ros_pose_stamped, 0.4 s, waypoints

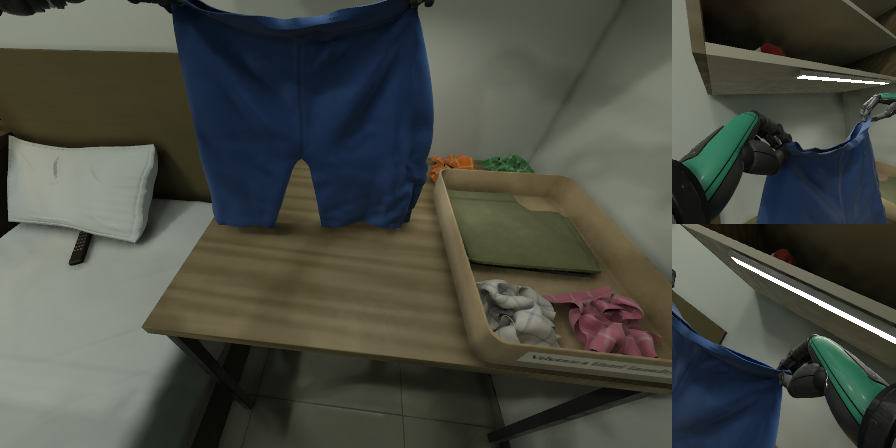R 645 -113 1246, 59 33 -74, 71 22 66, 0, tips 13 49 122, 20 57 126, 3 58 127, -12 49 121, -28 51 109. L 662 238 1244, 22 -82 -53, -70 25 -67, 0, tips 14 -51 120, 26 -55 125, 3 -58 126, -13 -51 122, -27 -53 110. Base. Head 0 35. Camera 154 0 1275, 72 0 -70, 0 -100 0
right_pose: {position: {x: 0.6446, y: -0.1132, z: 1.2456}, orientation: {x: 0.533, y: 0.765, z: 0.326, w: 0.156}}
right_gripper: {position: 0.0000}
right_thumb: {thumb_x: 0.0132, thumb_y: 0.0486, thumb_z: 0.1218}
right_index: {index_x: 0.0205, index_y: 0.0566, index_z: 0.1263}
right_middle: {middle_x: 0.0026, middle_y: 0.0580, middle_z: 0.1265}
right_ring: {ring_x: -0.0123, ring_y: 0.0493, ring_z: 0.1212}
right_little: {little_x: -0.0276, little_y: 0.0510, little_z: 0.1091}
left_pose: {position: {x: 0.6620, y: 0.2375, z: 1.2438}, orientation: {x: 0.388, y: -0.785, z: 0.473, w: 0.094}}
left_gripper: {position: 0.0000}
left_thumb: {thumb_x: 0.0136, thumb_y: -0.0512, thumb_z: 0.1196}
left_index: {index_x: 0.0264, index_y: -0.0550, index_z: 0.1253}
left_middle: {middle_x: 0.0032, middle_y: -0.0584, middle_z: 0.1256}
left_ring: {ring_x: -0.0130, ring_y: -0.0511, ring_z: 0.1220}
left_little: {little_x: -0.0273, little_y: -0.0531, little_z: 0.1095}
base: {forward: 0.0000, left: 0.0000, turn_left: 0.000}
head: {pan: 0.001, tilt: 0.618}

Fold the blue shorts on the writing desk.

right_pose: {position: {x: 0.6817, y: -0.1203, z: 1.2835}, orientation: {x: 0.526, y: 0.754, z: 0.350, w: 0.177}}
right_thumb: {thumb_x: 0.0193, thumb_y: 0.0769, thumb_z: 0.1048}
right_index: {index_x: 0.0192, index_y: 0.0335, index_z: 0.1152}
right_middle: {middle_x: 0.0048, middle_y: 0.0441, middle_z: 0.1196}
right_ring: {ring_x: -0.0123, ring_y: 0.0488, ring_z: 0.1212}
left_pose: {position: {x: 0.6996, y: 0.2323, z: 1.2811}, orientation: {x: 0.413, y: -0.759, z: 0.497, w: 0.082}}
left_thumb: {thumb_x: 0.0197, thumb_y: -0.0739, thumb_z: 0.1056}
left_index: {index_x: 0.0194, index_y: -0.0370, index_z: 0.1160}
left_middle: {middle_x: 0.0042, middle_y: -0.0464, middle_z: 0.1207}
left_ring: {ring_x: -0.0129, ring_y: -0.0509, ring_z: 0.1219}
left_little: {little_x: -0.0273, little_y: -0.0530, little_z: 0.1095}
base: {forward: -0.0002, left: 0.0000, turn_left: 0.000}
